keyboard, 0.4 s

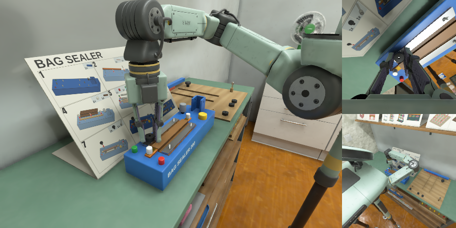R -53 236 365, 1 100 0, 96 -1 30, 23. Base. Camera 323, 0 45 89, 100 0 0

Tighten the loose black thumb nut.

> e7 x23
